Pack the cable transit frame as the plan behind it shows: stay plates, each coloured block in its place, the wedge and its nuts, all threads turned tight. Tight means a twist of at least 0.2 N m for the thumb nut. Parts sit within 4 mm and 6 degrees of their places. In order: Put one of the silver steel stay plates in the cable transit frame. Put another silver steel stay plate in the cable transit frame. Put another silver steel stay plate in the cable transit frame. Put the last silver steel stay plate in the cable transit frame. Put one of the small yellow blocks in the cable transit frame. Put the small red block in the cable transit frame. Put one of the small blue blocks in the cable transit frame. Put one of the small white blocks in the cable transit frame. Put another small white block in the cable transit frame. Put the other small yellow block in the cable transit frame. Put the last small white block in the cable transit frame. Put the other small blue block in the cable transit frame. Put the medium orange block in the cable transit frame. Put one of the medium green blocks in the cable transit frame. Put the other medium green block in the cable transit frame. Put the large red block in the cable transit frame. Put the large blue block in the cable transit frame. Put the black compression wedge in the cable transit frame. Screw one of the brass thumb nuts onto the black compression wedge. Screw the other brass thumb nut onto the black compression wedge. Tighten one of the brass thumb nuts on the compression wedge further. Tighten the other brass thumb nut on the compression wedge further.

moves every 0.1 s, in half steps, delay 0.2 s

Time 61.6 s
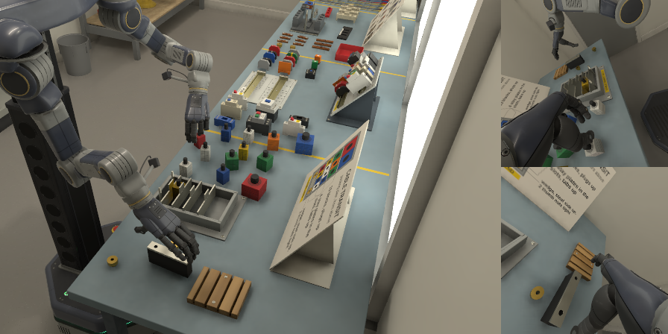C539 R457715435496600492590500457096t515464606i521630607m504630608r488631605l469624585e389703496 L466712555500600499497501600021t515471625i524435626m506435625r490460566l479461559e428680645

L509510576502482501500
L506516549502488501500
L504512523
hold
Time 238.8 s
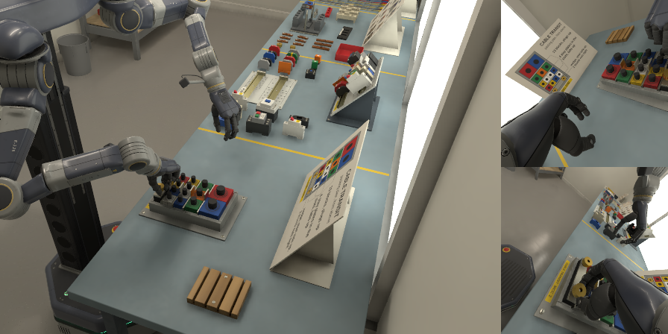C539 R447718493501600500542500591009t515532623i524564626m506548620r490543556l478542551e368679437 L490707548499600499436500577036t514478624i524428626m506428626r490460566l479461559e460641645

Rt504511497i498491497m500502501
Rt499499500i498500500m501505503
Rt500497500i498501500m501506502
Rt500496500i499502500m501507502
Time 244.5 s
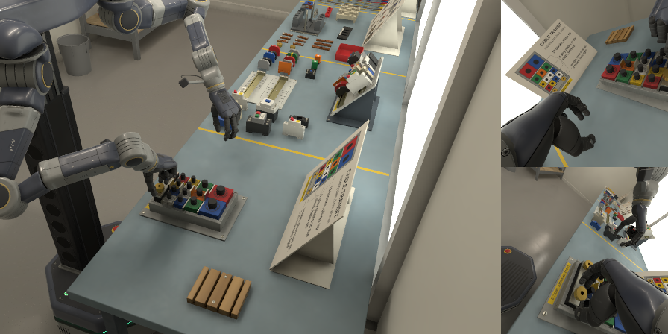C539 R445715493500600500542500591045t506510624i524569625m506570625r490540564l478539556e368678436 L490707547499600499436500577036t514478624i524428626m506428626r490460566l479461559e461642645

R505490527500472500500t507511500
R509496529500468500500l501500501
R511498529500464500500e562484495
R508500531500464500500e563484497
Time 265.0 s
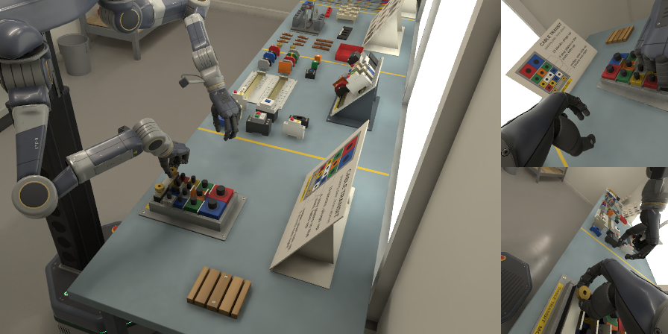C539 R451718512499600500540500591016t508531623i525558625m509564625r490543556l478542551e386678438 L489706548499600499436500577036t514478624i524428626m506428626r490460566l479461559e460642645

hold
Ri494480491
Rt516532487i495485493m496480490
Rt506511497i496495498m498493497
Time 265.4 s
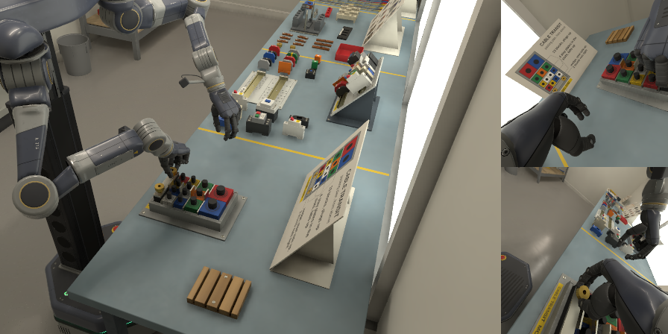C539 R451718512499600500540500592015t509531623i527557625m509564625r490543556l478542551e386678438 L489706548499600499436500577036t514478624i524428626m506428626r490460566l479461559e460642645

Rt499499500i498502500m501501500
Rt500498500i499502500m503503500
Rt501497500i500503500m502503500
Rt502496500i500504500m501503500
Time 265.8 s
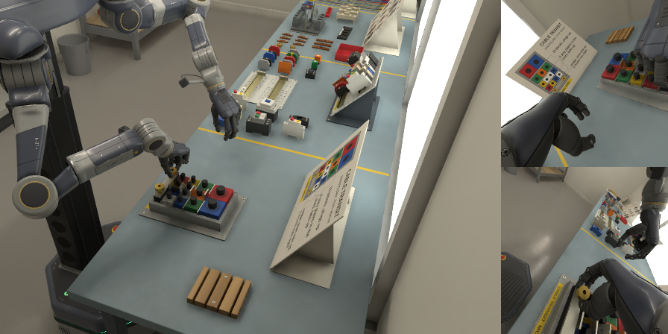C539 R451718512499600500540500592020t507528623i527559625m508566625r490543556l478542551e386678438 L489706548499600499436500577036t514478624i524428626m506428626r490460566l479461559e460641645

Rt505494500i499509500m500507500r500500503l500498504
R500500500t505496501i498508500m498504500r500499504l500499503
Rt505499501m498500500r500498507l501498506
Rm498497500r500499504l501500503
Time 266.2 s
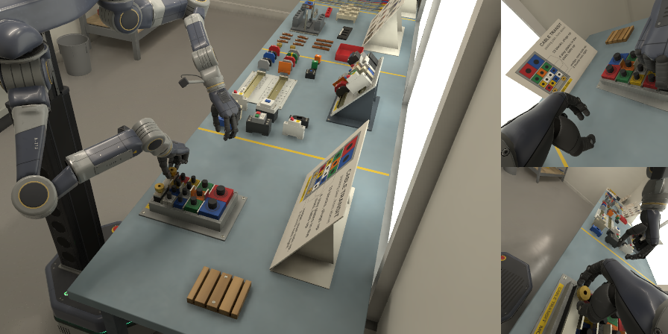C539 R451718512499600500540500591032t511523624i526568625m508572625r490542558l478540553e385678438 L489706548499600499436500577036t514478624i524428626m506428626r490460566l479461559e460641645

Ri499500500r499501503l500500503
Rt501501500r500500502l500500502
Rr500500502
hold
Rr500499501l501500501
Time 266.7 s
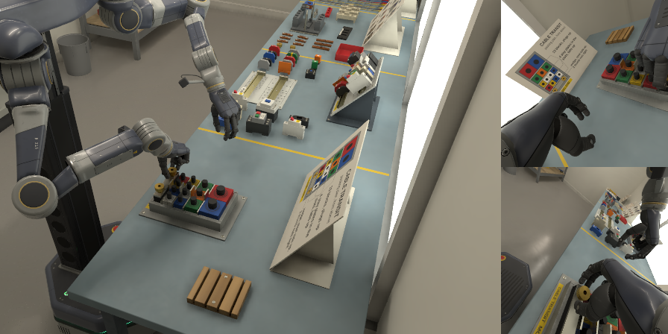C539 R451718512499600500540500591030t514524624i524569625m506570625r490541564l478540558e386678438 L489706548499600499436500577036t514478624i524428626m506428626r490460566l479461559e460641645

R498498499t501496500i500505500m500504500r500499501
R498488499t501493500i500508500m500507500r500499501
R500474500499502497500
R500462500t500496500m500504500r500500501l500499501
R496456494500502500500
R485448477
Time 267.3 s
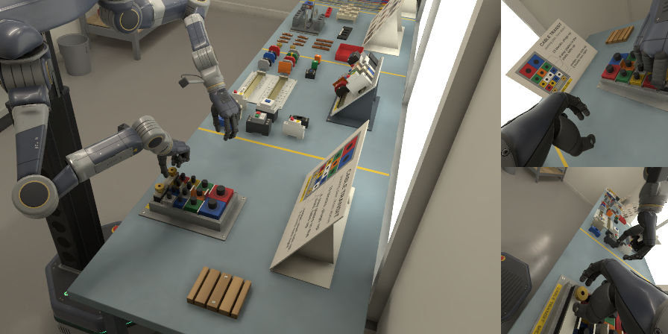C539 R451714512500600500541500591043t515518624i524577625m506576625r490540565l479540559e387677437 L489706548499600499436500577036t514478624i524428626m506428626r490460566l479461559e460641645

R472444456
R459458436
R451478425e420484479
R449486418e411484487
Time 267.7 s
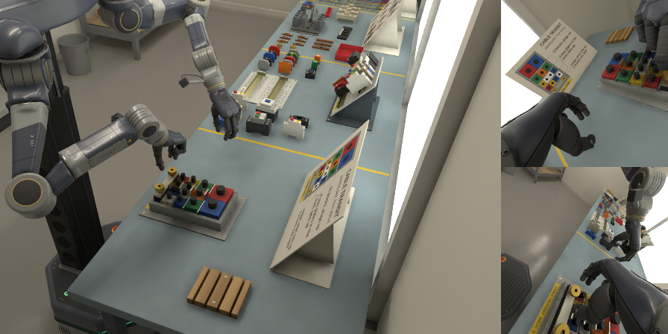C539 R448703505500600500542500591045t515517624i524577625m506577625r490540566l479539560e380673433 L489706548499600499436500577036t514478624i524428626m506428626r490460566l479461559e460641645

R451486418e413484494
R450486420
R450488420
R450488420
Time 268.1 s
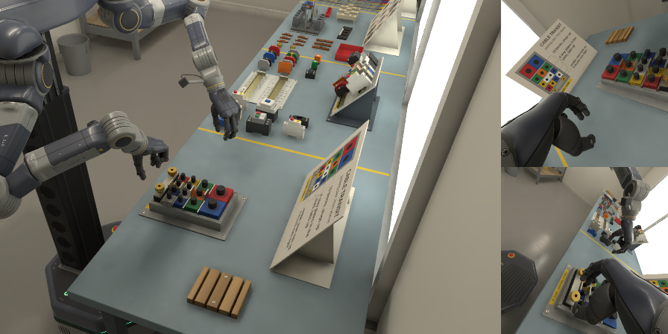C539 R437700488500600500542500591045t515517624i524577625m506577625r490540566l479539560e360670432 L489706548499600499436500577036t514478624i524428626m506428626r490460566l479461559e460641645

R453488423
R463490438
R473492456e471484502
R485496477
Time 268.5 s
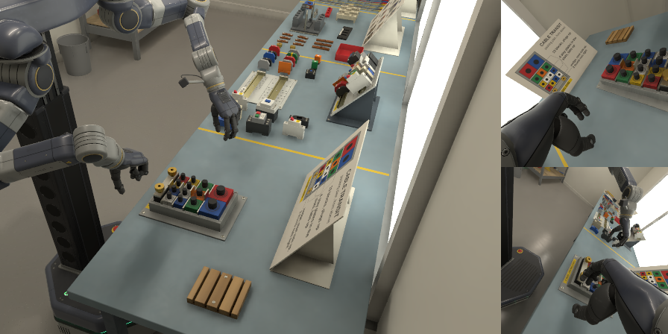C539 R427697471501600500542499591045t515517624i524577625m506577625r490540566l479539560e346668435 L489706548499600499436500577036t514478624i524428626m506428626r490460566l479461559e460641645

R494498493
hold
hold
hold
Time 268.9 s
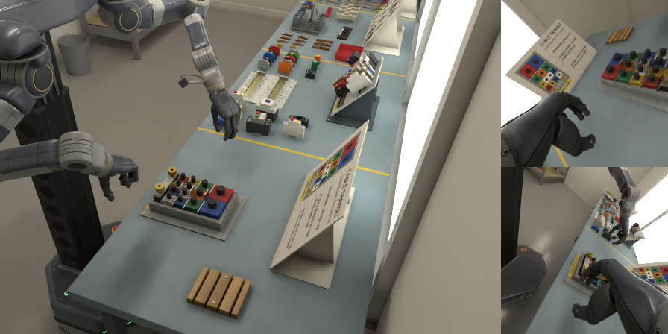C539 R424696466500600500542500591045t515517624i524577625m506577625r490540566l479539560e343666435 L489706548499600499436500577036t514478624i524428626m506428626r490460566l479461559e460642645

hold
R499498504
hold
hold
hold
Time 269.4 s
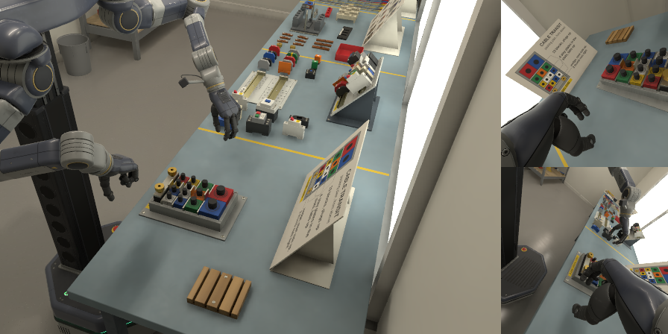C539 R424696467500600500542500591045t515517624i524577625m506577625r490540566l479539560e344666435 L489706548499600499436500577036t514478624i524428626m506428626r490460566l479461559e460641645

hold
hold
hold
hold
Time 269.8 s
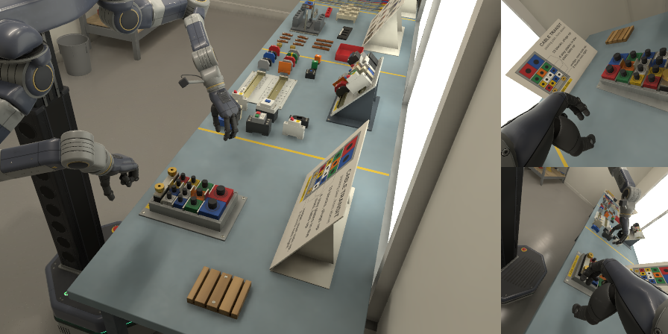C539 R424696467500600500542500591045t515517624i524577625m506577625r490540566l479539560e344666435 L489706548499600499436500577036t514478624i524428626m506428626r490460566l479461559e460641645

hold
hold
hold
hold
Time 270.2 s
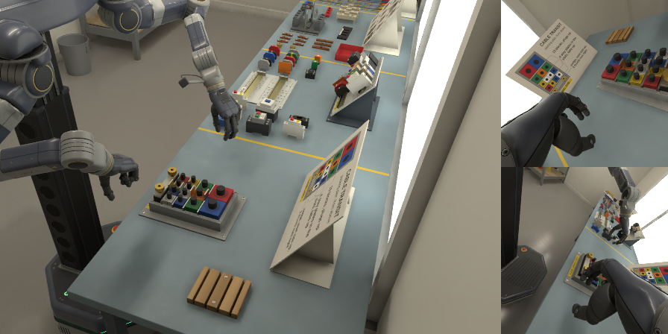C539 R424696467500600500542500591045t515517624i524577625m506577625r490540566l479539560e344666435 L489706548499600499436500577036t514478624i524428626m506428626r490460566l479461559e460642645

done
